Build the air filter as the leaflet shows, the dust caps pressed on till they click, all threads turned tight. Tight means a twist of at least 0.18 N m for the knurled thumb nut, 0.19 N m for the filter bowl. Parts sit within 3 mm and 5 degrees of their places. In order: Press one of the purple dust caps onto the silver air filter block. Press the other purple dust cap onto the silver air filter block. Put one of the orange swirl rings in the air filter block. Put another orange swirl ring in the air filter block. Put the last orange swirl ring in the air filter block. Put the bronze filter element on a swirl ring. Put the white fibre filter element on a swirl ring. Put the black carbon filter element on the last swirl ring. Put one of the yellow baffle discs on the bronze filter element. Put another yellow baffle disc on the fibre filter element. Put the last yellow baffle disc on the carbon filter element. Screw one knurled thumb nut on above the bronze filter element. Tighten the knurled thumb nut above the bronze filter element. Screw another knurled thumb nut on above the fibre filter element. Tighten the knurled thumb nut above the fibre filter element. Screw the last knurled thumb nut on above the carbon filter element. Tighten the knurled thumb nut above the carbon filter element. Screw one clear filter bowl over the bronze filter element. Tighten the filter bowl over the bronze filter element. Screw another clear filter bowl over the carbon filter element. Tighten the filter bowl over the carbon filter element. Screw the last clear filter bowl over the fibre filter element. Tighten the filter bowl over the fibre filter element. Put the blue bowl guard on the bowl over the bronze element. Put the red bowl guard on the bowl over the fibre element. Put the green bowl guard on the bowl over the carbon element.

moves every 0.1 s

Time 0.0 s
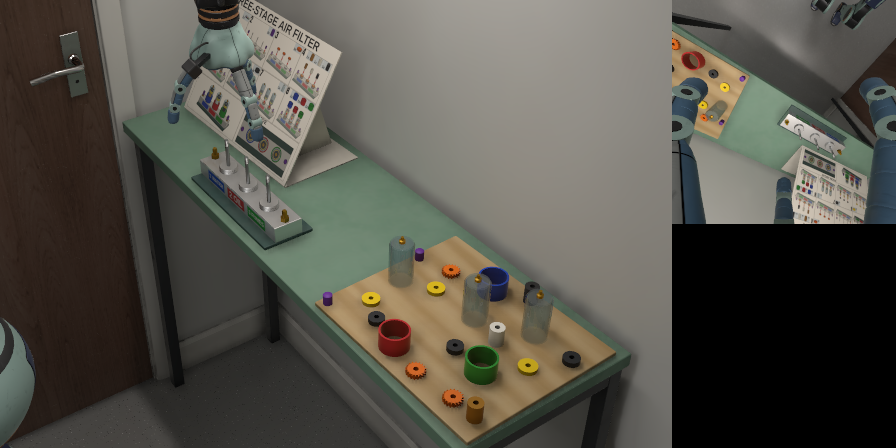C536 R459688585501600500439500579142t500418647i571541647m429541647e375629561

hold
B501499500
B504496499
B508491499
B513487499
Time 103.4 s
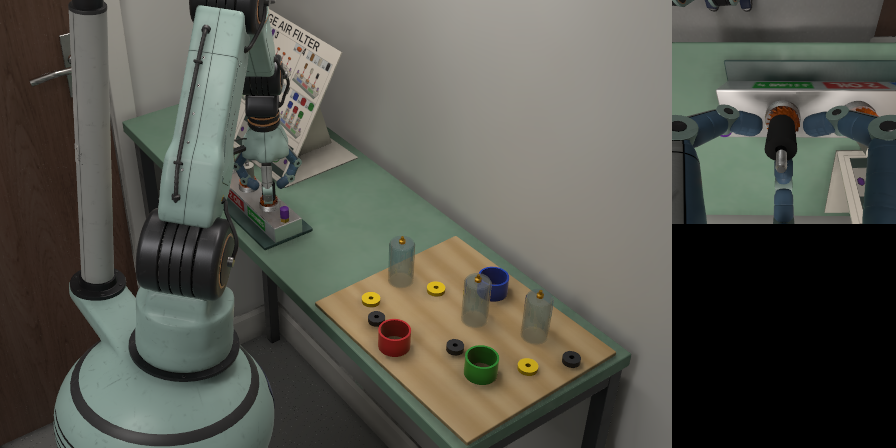C536 R467768646500600500493500600041t500471632i524514632m475514632e463643586

R500499500t500501501
R500498500
R500493500
R501485499500501500500m500500501
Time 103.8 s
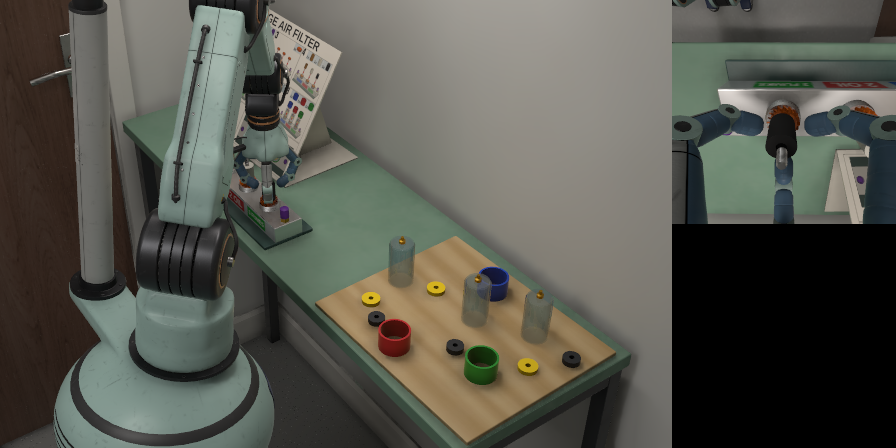C536 R467766646500600500493500600041t500472633i525514632m475514632e463642585

R504474494500502500500
R509466488500504500500
R517466478500506500500
R525471468500507500500
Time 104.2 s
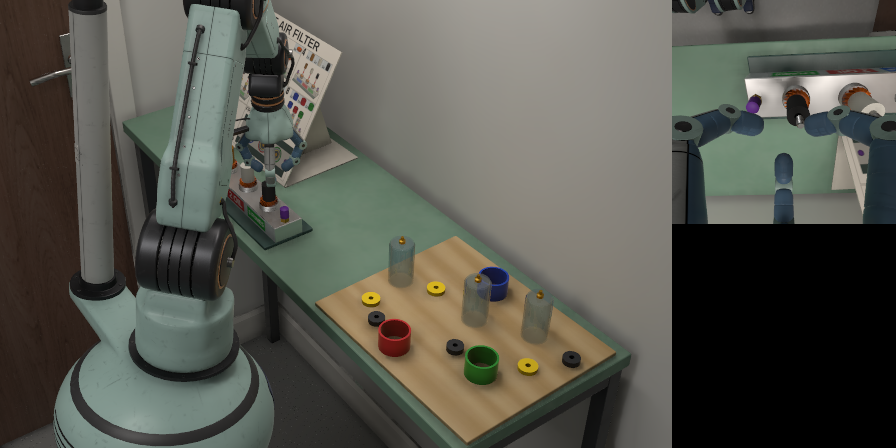C536 R471753641500600500498500600041t500472633i525514632m475514633e463635574

R529479462500508500500
R532486459499509500500
R533492458499510500500
R533496458499511500500
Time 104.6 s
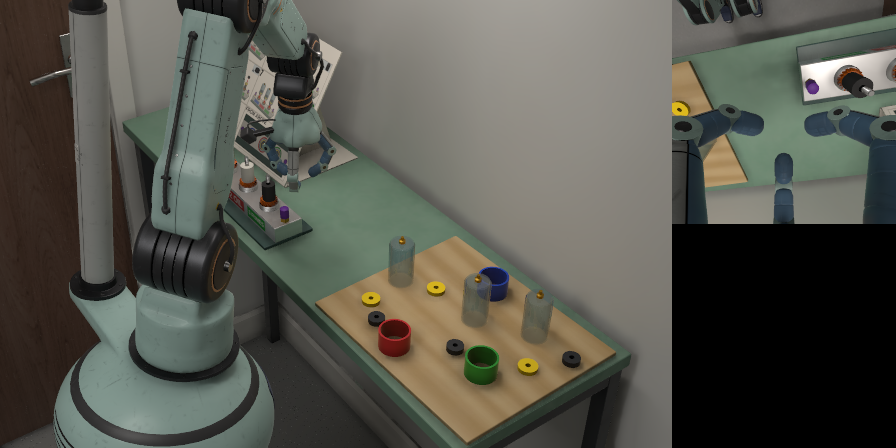C536 R483747626500600501510499600041t500472633i525514632m475514633e465629559

R533499457499511500500
R533502456499511499500
R533506457499511499500
R532511459499510499500
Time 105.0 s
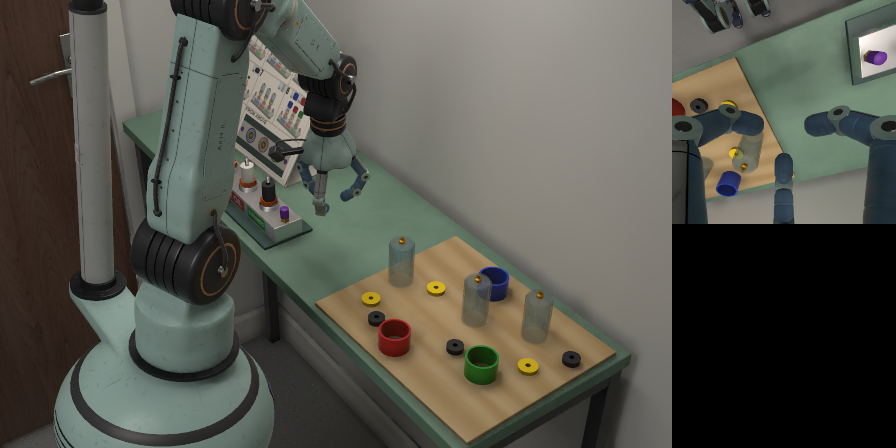C536 R499747605500600501527499596041t500472633i525514632m475514633e465627549

R532519460499510499500
R529526463499510500500
R525535468499510500500
R519541475499508499500
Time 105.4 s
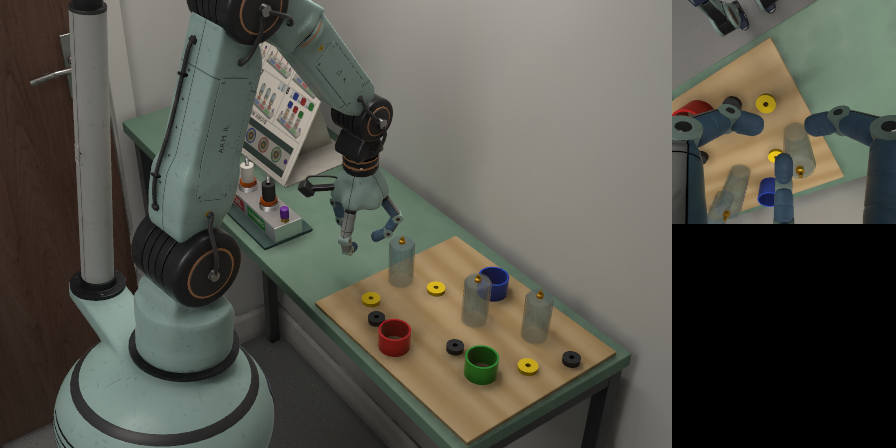C536 R511756590499600501540500592041t500472633i525514632m475514633e471629551

R514546483499507499500
R509545490500506499500
R504534495500504499500
R501521498500502499500
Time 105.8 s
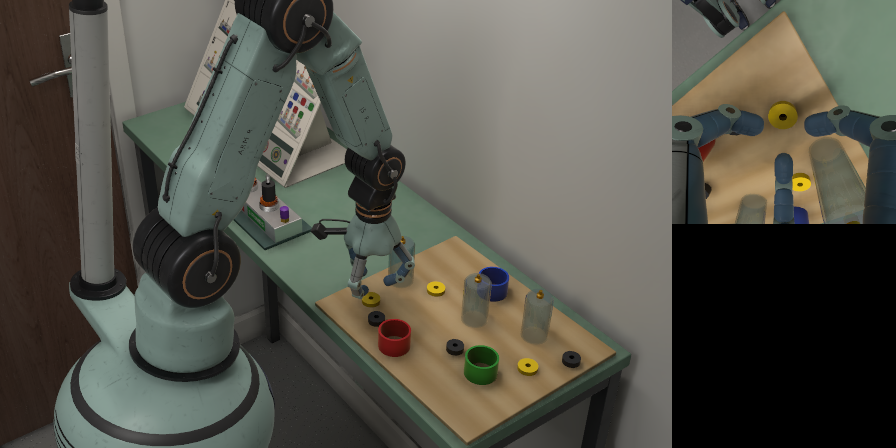C536 R516776584499600500549500587041t500472633i525514632m475514633e485636559

R500510499
hold
hold
hold
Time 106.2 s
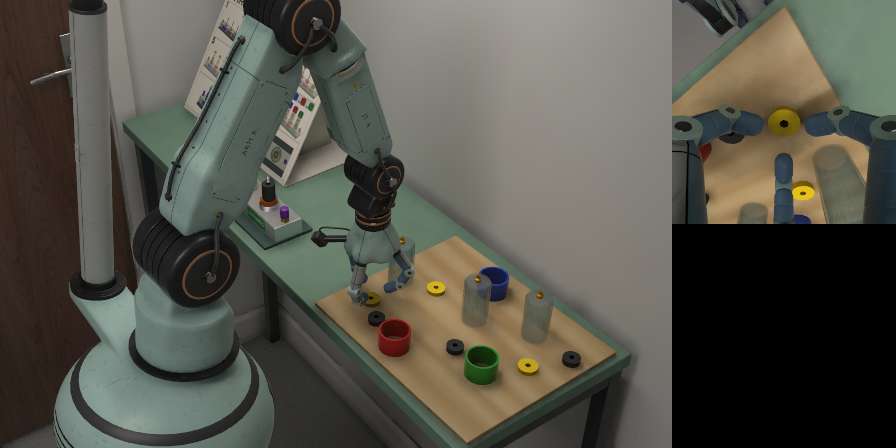C536 R516778583500600500550500587041t500472633i525514632m475514633e486637560

R499503500
R499506500
R500510500
R500512500
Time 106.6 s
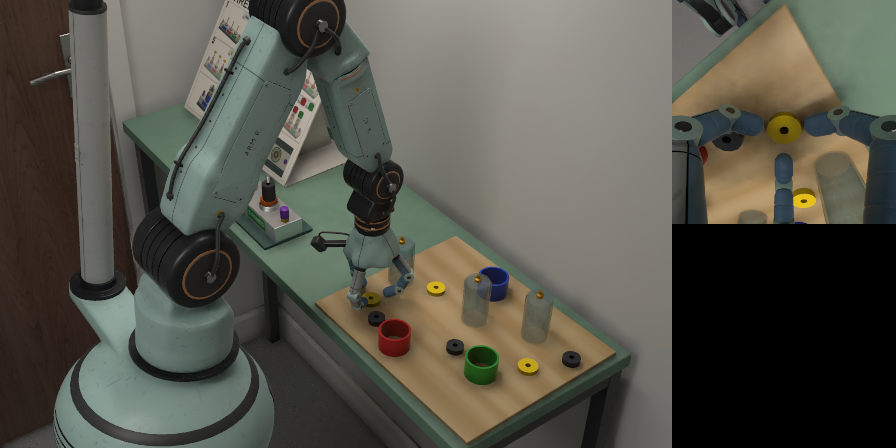C536 R516781583500600500550500587041t500472633i525514632m475514633e488639562

R500510500
R500507500
R500504500
hold
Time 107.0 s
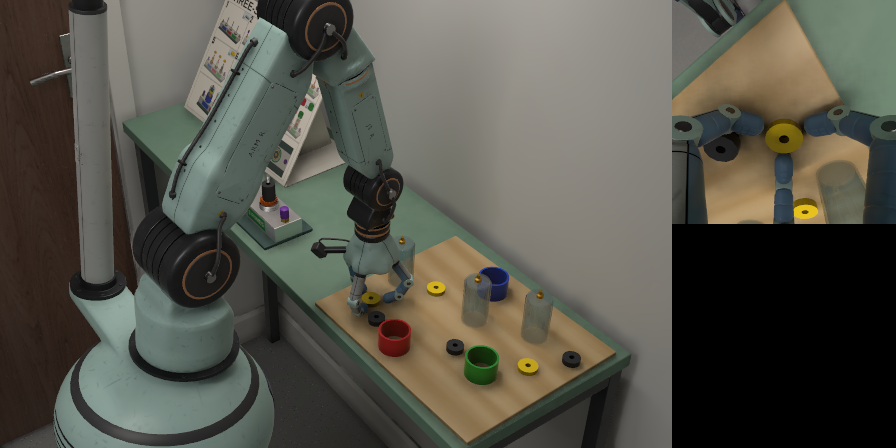C536 R516784583500600500550500587041t500472633i525514632m475514633e491641563

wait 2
Rt500505500i496498501m505498500
hold
Rt500505500i496498500m505497500
Rt500503500i495497500m505497500
